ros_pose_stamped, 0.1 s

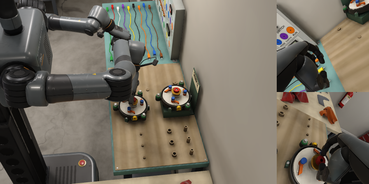R 442 10 77, 0 0 -100, -41 -91 0, 9, tips 17 28 108, 25 62 110, 6 45 64, -14 43 57. L 424 300 116, 0 0 -100, -100 -1 0, 9, tips 17 -28 108, 25 -64 109, 6 -44 75, -13 -40 66. Base. Camera 367 -922 1148, 7 67 -74, 99 -10 1
right_pose: {position: {x: 0.4422, y: 0.0104, z: 0.0767}, orientation: {x: 0.978, y: -0.208, z: 0.000, w: 0.000}}
right_gripper: {position: 0.0092}
right_thumb: {thumb_x: 0.0167, thumb_y: 0.0281, thumb_z: 0.1081}
right_index: {index_x: 0.0253, index_y: 0.0624, index_z: 0.1097}
right_middle: {middle_x: 0.0056, middle_y: 0.0452, middle_z: 0.0641}
right_ring: {ring_x: -0.0136, ring_y: 0.0429, ring_z: 0.0570}
left_pose: {position: {x: 0.4244, y: 0.2999, z: 0.1162}, orientation: {x: 0.711, y: -0.703, z: 0.001, w: 0.000}}
left_gripper: {position: 0.0088}
left_thumb: {thumb_x: 0.0174, thumb_y: -0.0284, thumb_z: 0.1076}
left_index: {index_x: 0.0255, index_y: -0.0637, index_z: 0.1085}
left_middle: {middle_x: 0.0056, middle_y: -0.0437, middle_z: 0.0748}
left_ring: {ring_x: -0.0131, ring_y: -0.0399, ring_z: 0.0662}
base: {forward: 0.0000, left: 0.0000, turn_left: 0.000}

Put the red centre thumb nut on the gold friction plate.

right_pose: {position: {x: 0.4433, y: 0.0117, z: 0.0737}, orientation: {x: 0.934, y: -0.356, z: 0.000, w: 0.000}}
right_gripper: {position: 0.0000}
right_thumb: {thumb_x: 0.0188, thumb_y: 0.0407, thumb_z: 0.1030}
right_index: {index_x: 0.0243, index_y: 0.0501, index_z: 0.1032}
right_middle: {middle_x: 0.0056, middle_y: 0.0452, middle_z: 0.0640}
right_ring: {ring_x: -0.0134, ring_y: 0.0429, ring_z: 0.0569}
left_pose: {position: {x: 0.4248, y: 0.3001, z: 0.1165}, orientation: {x: 0.712, y: -0.702, z: 0.000, w: 0.001}}
left_gripper: {position: 0.0085}
left_thumb: {thumb_x: 0.0175, thumb_y: -0.0284, thumb_z: 0.1076}
left_index: {index_x: 0.0259, index_y: -0.0638, index_z: 0.1085}
left_middle: {middle_x: 0.0056, middle_y: -0.0437, middle_z: 0.0750}
left_ring: {ring_x: -0.0133, ring_y: -0.0402, ring_z: 0.0658}
